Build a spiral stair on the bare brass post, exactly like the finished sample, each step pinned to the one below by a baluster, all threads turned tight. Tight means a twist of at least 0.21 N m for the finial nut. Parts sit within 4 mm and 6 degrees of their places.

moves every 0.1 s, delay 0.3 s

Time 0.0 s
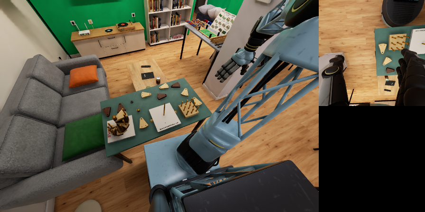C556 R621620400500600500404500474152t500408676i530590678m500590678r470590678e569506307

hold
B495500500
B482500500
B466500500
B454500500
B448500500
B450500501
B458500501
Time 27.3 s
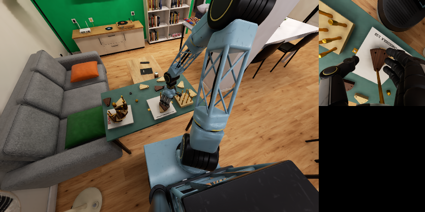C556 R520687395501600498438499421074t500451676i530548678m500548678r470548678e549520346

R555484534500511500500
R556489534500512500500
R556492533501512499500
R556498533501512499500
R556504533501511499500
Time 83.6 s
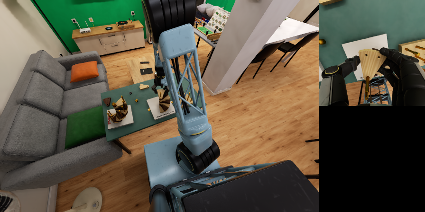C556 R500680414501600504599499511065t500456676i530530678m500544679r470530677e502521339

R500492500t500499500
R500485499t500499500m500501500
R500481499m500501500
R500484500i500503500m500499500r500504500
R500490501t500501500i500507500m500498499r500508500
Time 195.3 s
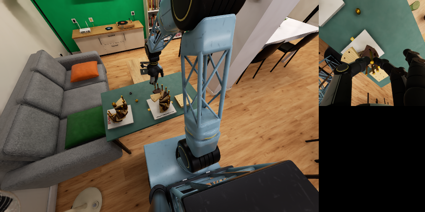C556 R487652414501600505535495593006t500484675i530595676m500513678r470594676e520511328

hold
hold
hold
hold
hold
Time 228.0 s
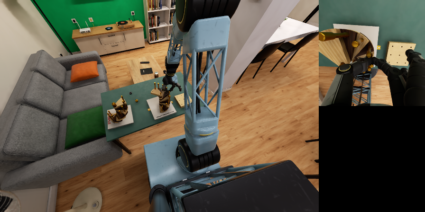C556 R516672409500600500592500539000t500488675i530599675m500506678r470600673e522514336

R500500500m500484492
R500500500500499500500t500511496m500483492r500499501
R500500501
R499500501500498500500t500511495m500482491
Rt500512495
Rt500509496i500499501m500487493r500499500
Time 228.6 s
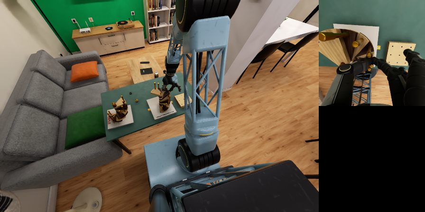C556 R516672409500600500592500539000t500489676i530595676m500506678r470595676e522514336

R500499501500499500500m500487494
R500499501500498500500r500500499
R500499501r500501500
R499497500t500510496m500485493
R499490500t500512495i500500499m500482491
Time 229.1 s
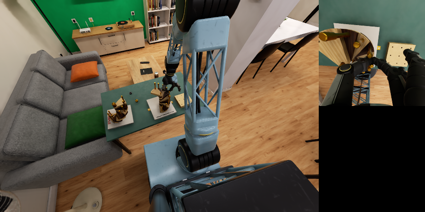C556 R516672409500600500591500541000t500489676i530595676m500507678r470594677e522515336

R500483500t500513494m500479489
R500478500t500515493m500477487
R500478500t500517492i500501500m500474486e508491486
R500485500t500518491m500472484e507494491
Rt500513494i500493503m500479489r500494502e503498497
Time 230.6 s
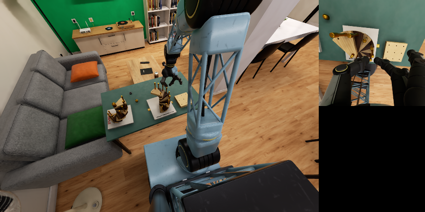C556 R513653410500600500591500542019t500478676i530609669m500520678r470609669e525508324

R437510519500501500500
R438518518500502501500
R439523518m500499500
R441528518500501501500t500501500i500502498
R443531517m500499500
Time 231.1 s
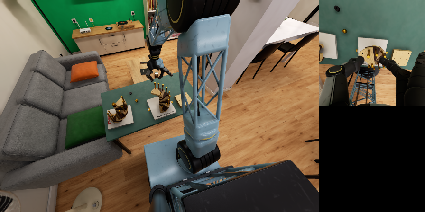C556 R486646418501600500591499541043t500466676i530624658m500532678r470624657e515512328

R445535517501501501500
R446537516
R448540516501502501500
R449542515
R452545514
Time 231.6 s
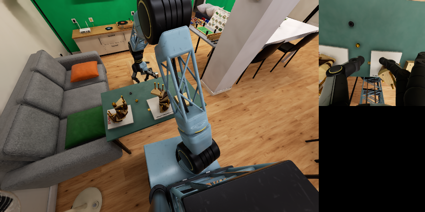C556 R455660427501600499592500539041t500467676i530623659m500531678r470624657e498526343

R456548513501501501500
R461552512
R467553511
R479546507
R489534503e492523511
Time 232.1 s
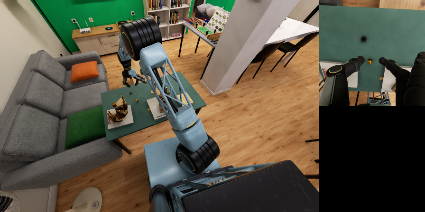C556 R429682435501600499593500537041t500467676i530623659m500531678r470624657e479547355

R497518501
hold
hold
hold
R500511503501501500500
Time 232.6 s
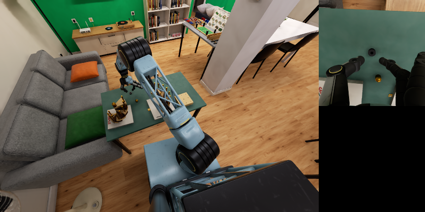C556 R419702438500600499593500536041t500467676i530623659m500531678r470624657e471563362

R499521504
R499526503
R500520501
R501511500
R500504500
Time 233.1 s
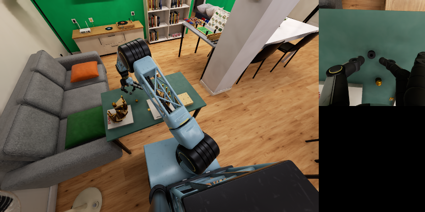C556 R419707438500600500594500535041t500467676i530623659m500531678r470624657e470566364

R500501500
hold
Rt500501500i500502498m500499500
Rt500504500m500495500
hold
Rt500504500
Rt500504500m500495500
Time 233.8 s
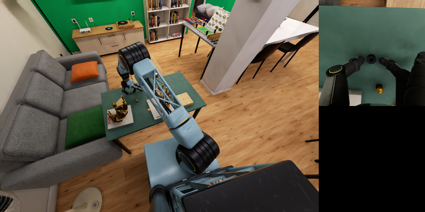C556 R419712439500600500594500535041t500467675i530623659m500531678r470624657e469570365

Rt500504500
Rt500504500m500495500
Rt500504500m500495500
Rt500504500
Rt500504500m500495500
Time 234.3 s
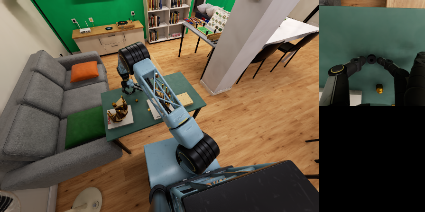C556 R419712439500600500594500535029t500472676i530622659m500524678r470624657e469570365

Rt500499500m500499500
Rt500503499i500502498m500494498r500498501
Rt500507498i500498502m500489496r500493506
Rt500510497i500494505m500486495r500493506
Ri500491507r500492506
Rt500510497i500491507r500492506
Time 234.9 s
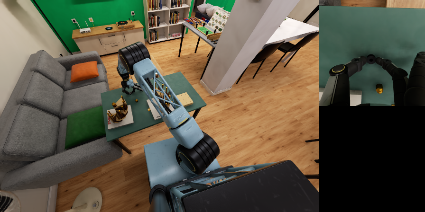C556 R419712439500600500594500535023t500474676i530622660m500520678r470623658e469569365

Ri500494504r500492506
Ri500497502r500492505
Rr500492505
R501500500i500496502r500492505
R501494500r500492505
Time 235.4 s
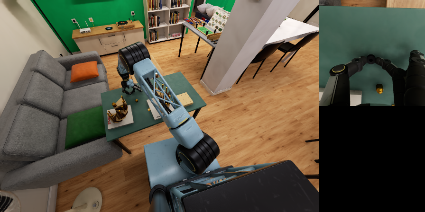C556 R419712439500600500594500535021t500475675i530609669m500518677r470612667e469569365

R501485500i500496502r500492504
R501473499i500495503r500493504
R502463498i500494503r500495502
R507452496r500496502
R513443494
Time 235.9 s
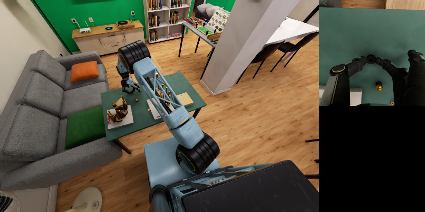C556 R419708439500600500594500535021t500475675i530605672m500518677r470600674e469568364

R520440491i500497501
R525443488
R531447485i500497501e529457479
R536450482
R541454480
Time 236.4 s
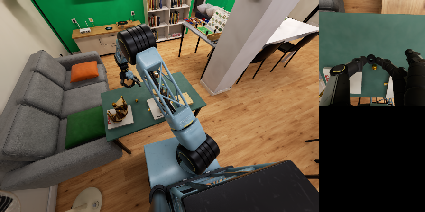C556 R425682436500600501594500535021t500475675i530598675m500518677r470595676e476550356

R544459478
R547464477
R550468476
R553473474
R554478473
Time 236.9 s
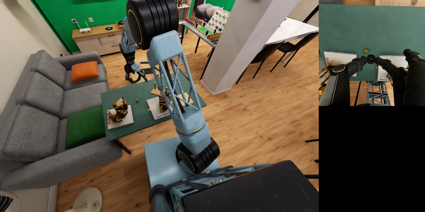C556 R445658426499600501594500535020t500475675i530595676m500518677r470595676e492528343

R556483473
R557489472
R558497472
R556505472
R550518476
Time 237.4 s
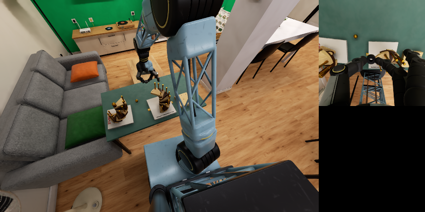C556 R473646412499600501594500535020t500475675i530595676m500518677r470595676e509512326

R541527480
R526530487
R513526493
R504516498
R501507500
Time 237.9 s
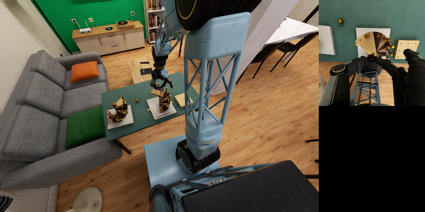C556 R498654400499600500594500535020t500475675i530595676m500518677r470595676e520506317

hold
hold
R500503499
R500506499
R499509499
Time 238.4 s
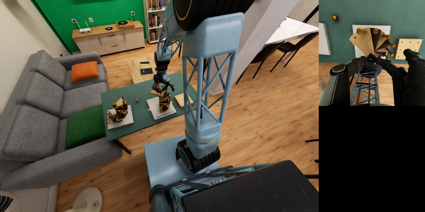C556 R500659399500600500593500535020t500475675i530595676m500518677r470595676e520508321

R499510500
R500510500
R501510500501500501500
R500509500
R500508500
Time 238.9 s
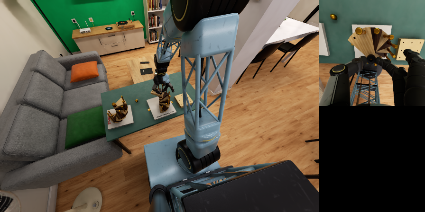C556 R500663399500600500593500535020t500475675i530595676m500518677r470595676e519509323

R500505500
hold
hold
Rt500507498i500499500m500491497
R500501500500499500500t500503499i500499500m500497499
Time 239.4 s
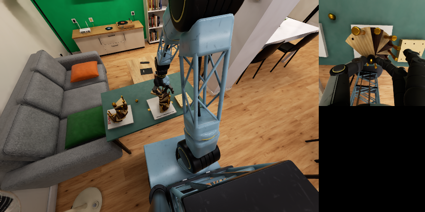C556 R500667399499600501594500535020t500475675i530595676m500518677r470595676e518510326

Rt500499500i500501500m500501500
R500499500i500501500
R500489500t500499500
R500477500t500499500m500500499
R497462501500497500500t500497500m500503500
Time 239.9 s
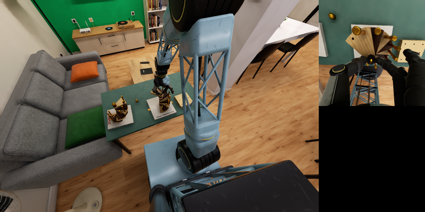C556 R500667399499600501593501536023t500474675i530595676m500520678r470595676e518510326

R492453502499492500500t500492500i500509495m500510500r500510495
R481455505499481499500t500492500i500517491m500510500r500517491
R472464507500471499500t500495500i500520488r500520488
R463481509500463500500t500499500i500518488m500503500r500516489
R458496510499458500500t500501500i500512490r500513490
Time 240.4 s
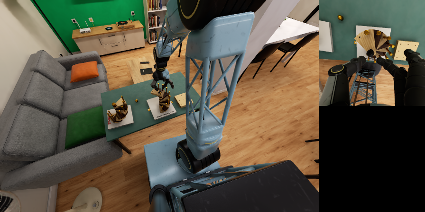C556 R497651400499600501590501543033t500469676i530599674m500525678r470599674e521506317

R457511511499456500500i500509493r500510492
R457520511500457500500i500505495
R459526509500458500500i500503497r500504497
R460531509500459500500
R461536510500460501500i500505496
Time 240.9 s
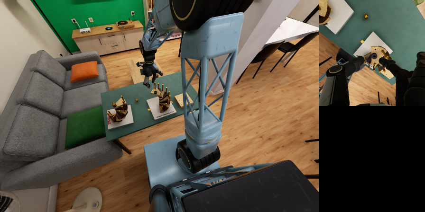C556 R478646404500600500540500592041t500467676i530623659m500531678r470622659e519507319

R462538509500462501500i500505496
R463541508501463501500
R464545508501464501500
R466549508501466501500
R469551507500469501500e485536538
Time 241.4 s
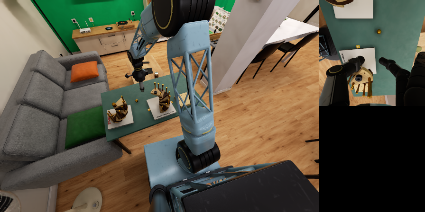C556 R457663409500600499469501595040t500467676i530623658m500531678r470625657e510518337

R473554506501473501500e484538537
R478555505501477501500
R485548503501485501500
R493536501501492501500
R498519501
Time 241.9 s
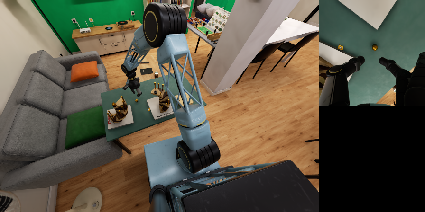C556 R441689412500600499422501563040t500467676i530625657m500531678r470625657e501535357

hold
R500500500
hold
R500502500
R501511499
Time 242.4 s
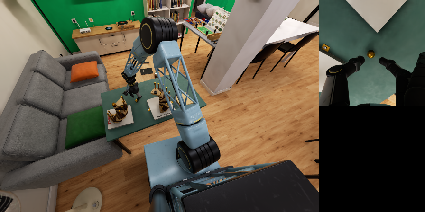C556 R438702413500600499416500554040t500467676i530625657m500531678r470625657e496546365

R501521499
R501524499
R501521500
R501511500
R500504500
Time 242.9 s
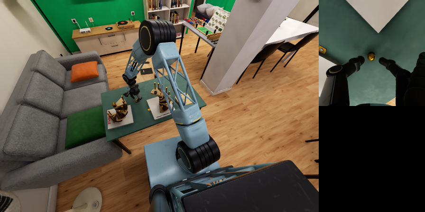C556 R438708413500600499416500554040t500467676i530625657m500531678r470625657e494548366

hold
R500500500500500499500
hold
hold
Rt500501500m500499500
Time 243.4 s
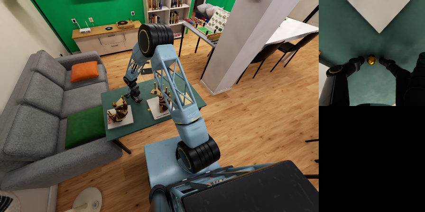C556 R438712413500600500416500555040t500467676i530625657m500531678r470625657e493551368

Rt500505500m500496500
hold
Rm500496500
Rt500505500m500496500
Rt500504500m500496500
Rt500504500m500496500
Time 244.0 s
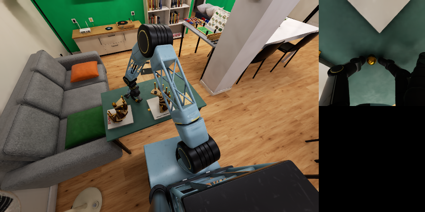C556 R438712413500600499416501555033t500471676i530625657m500527678r470625657e492552368

Rt500504500m500496500
Rt500505500m500496500
Rt500499500m500496500
Rt500508497i500498501m500488496r500498501
Rt500517493i500495504m500474489r500495504
Rt500526488i500493506m500464481r500493506
Rt500524489i500492506m500465482r500492506
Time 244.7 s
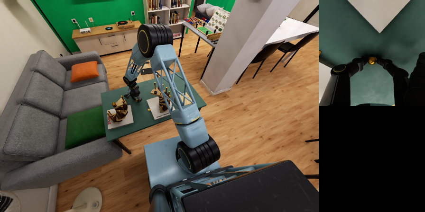C556 R438712413500600499416501555023t500475676i530625657m500522678r470625657e492552368

Rt500524490i500492506m500464482r500492506
Ri500492506r500492506
Ri500492505r500492505
R500498499i500492505r500492505
R500491500i500492505r500492505
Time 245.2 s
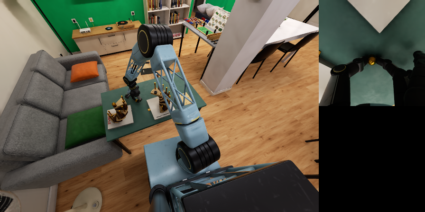C556 R438712413500600499416501555019t500478675i530614665m500520677r470614665e492552368

R500483500i500492505r500492505
R501470499500499500500i500492505r500492505
R504460497500497500500i500492504r500493503
R511449492500488500500
R520446486500479500500
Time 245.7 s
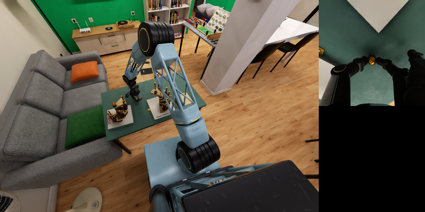C556 R438707413500600500416501554019t500478675i530603672m500520677r470603673e493550366

R528449482499470500500i500497501m500464481r500497501
R533455480499465500500
R536461481499462500500
R538465482499461499500
R539470484499461499500
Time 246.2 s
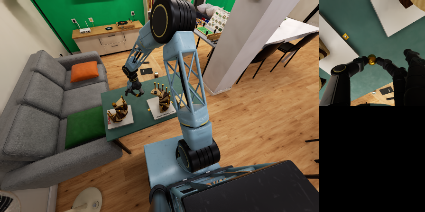C556 R447682407500600500403500523019t500478675i530595676m500520677r470596675e507532356

R539474487499461499500
R538477490499462499500
R537479492499463499500
R537482495499464500500
R538485497499465500500e536494486
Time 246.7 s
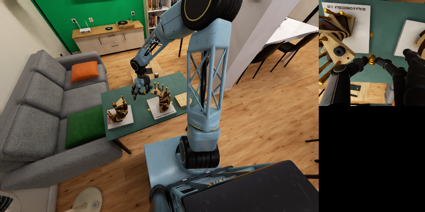C556 R467666399500600501411501455019t500478675i530594676m500520677r470595676e530519345

R538487499500466500500e535496487
R538490502500465500500
R540493503500464499500
R535500505499470499500
R525507504499478500500
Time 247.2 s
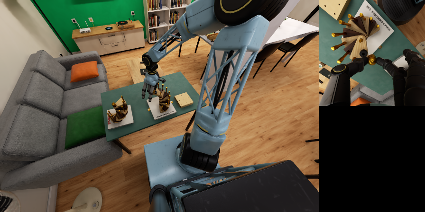C556 R486657397500600501456501410019t500478675i530594676m500520677r470595676e548514336

R513509503500487500500
R505505501
hold
hold
R501500500
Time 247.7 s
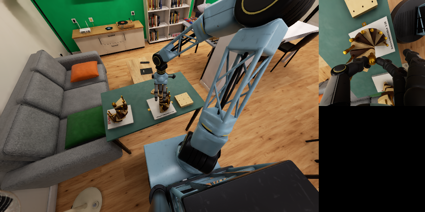C556 R499659399500600500496500400019t500478675i530594676m500520677r470595676e561515335

R501503500
R500506501
R500507501
R500506500
R500506499
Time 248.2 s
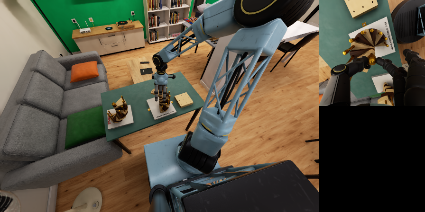C556 R499660399500600501496501400019t500478675i530594676m500520677r470595676e561515336

R500506500
hold
hold
R501501500500498500500
R501500500500496500500
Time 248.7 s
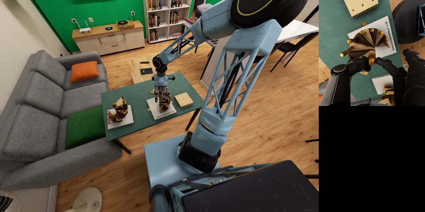C556 R499663399500600500496500400019t500478675i530594676m500520677r470595676e561517338

R501500500500495500500
R501500500500494500500
R501499500500494500500
R500499500500495500500
R500499500500495500500
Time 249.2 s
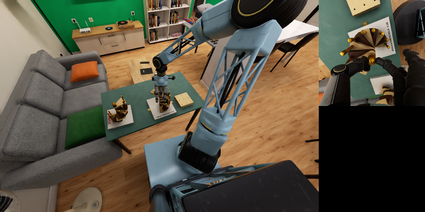C556 R499663399500600500501500400019t500478675i530594676m500520677r470595676e562517339

R501498500500494500500
R501497500501494500500
R500495500501495500500
R500492500500496500500
R500489500500496500500
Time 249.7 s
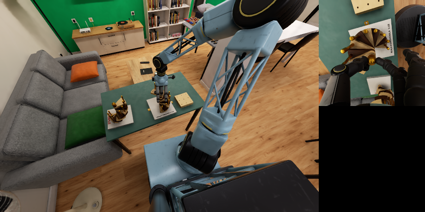C556 R499663399500600500511500401019t500477675i530594676m500520677r470595676e563518339

hold
R500498500
hold
hold
R499491498
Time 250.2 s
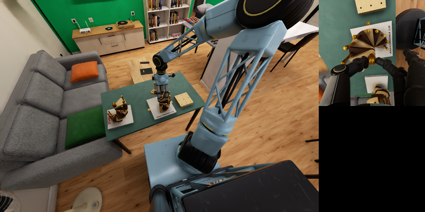C556 R499660399500600500516500401019t500477675i530594676m500520677r470595676e564517337

R497485495
R493489484500503500500
R489502474499506500500
R484520466499508500500
R482535462500508500500
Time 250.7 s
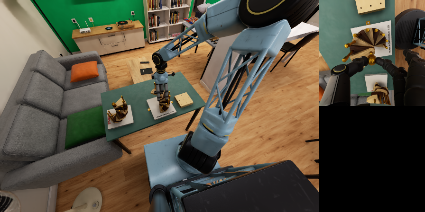C556 R498656397500600501516501401019t500477675i530594676m500520677r470595676e564516335

R484547465500507500500e481509523
R488551471499506500500e491520538
R492554479499505500500e490526544
R494554485500503500500e480526541
R494552490500502500500
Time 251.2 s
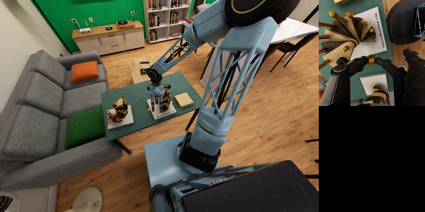C556 R491672381501600500503500400019t500477675i530594676m500520677r470595676e555515337

R497549495
R500540498
R500527499
R500516500
R501513500
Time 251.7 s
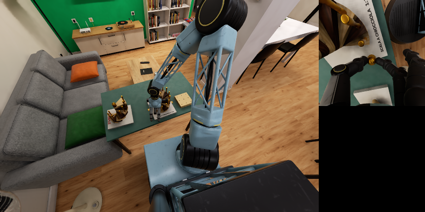C556 R488699374501600499498499400019t500477675i530594676m500520677r470595676e544529358

R501509500
R500504500
hold
hold
Rt500518493m500474489
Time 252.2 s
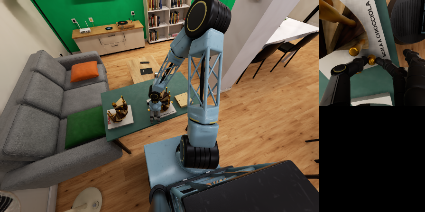C556 R489707374501600499498499400019t500477675i530594676m500520677r470595676e538534364

Rt500505499m500492498
Rt500499500m500500501
Rm500500499
Rt500499499m500500499
Rm500500499
Rt500497500m500502500
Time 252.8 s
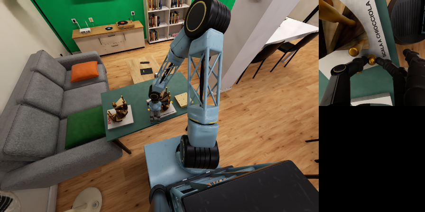C556 R488707374501600499498499400022t500476676i530594676m500521678r470595676e537534364

Rt500492500i500511494m500508500r500511494
Rt500491500i500517491m500509500r500520489
Rt500494500i500517491m500507500r500518490
Rt500498500i500516490r500515490
Ri500514489r500512491
R500497500i500512491r500510492
